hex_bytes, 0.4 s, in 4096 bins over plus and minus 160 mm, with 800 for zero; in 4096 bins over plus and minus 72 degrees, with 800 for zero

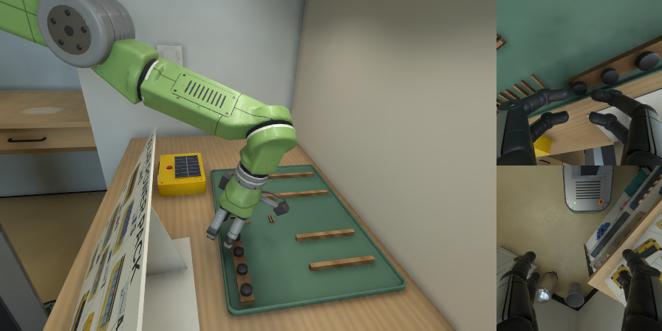R -449 180 55, 0 100 0, 68 0 73, 126, tips 18 -74 147, 18 74 147, -18 74 147, -18 -74 147. L -28 405 431, -28 95 9, -32 0 -95, 29, tips 18 22 130, 18 -22 130, -18 -22 130, -18 22 130. Base. Camera 1237, 2 49 87, 100 -5 0

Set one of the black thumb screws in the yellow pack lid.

8008008008008008000008008008008008008008008008008008008008147F684E80780380BC65800800800800800800800800800800800800800800800
